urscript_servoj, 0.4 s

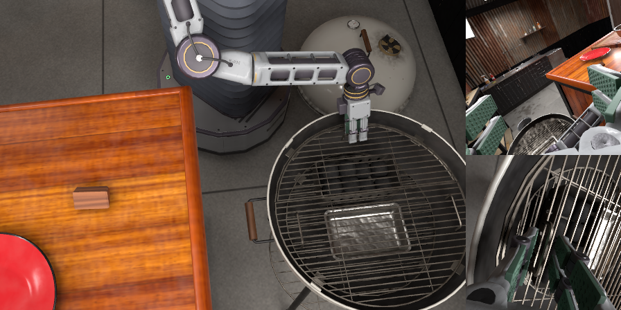R joints 41 28 -63 80 -152 74 2, 642 -171 749, 33 -14 -93, 66 -67 34, 26. L joints 26 18 -16 143 -113 67 -13, 414 -25 1315, 33 -94 -7, -94 -31 -15, 112. Torso joints 403. Camera 749 -850 1927, -26 31 -91, 78 62 -1
servoj([0.7139, 0.4903, -1.0994, 1.3977, -2.6450, 1.2987, 0.0405]) # right
rq_move(196) # right
servoj([0.4515, 0.3144, -0.2853, 2.4897, -1.9699, 1.1662, -0.2317]) # left
rq_move(0) # left
set_torso([0.403])

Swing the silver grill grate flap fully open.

servoj([0.7152, 0.4880, -1.0995, 1.3935, -2.6436, 1.2987, 0.0389]) # right
rq_move(255) # right
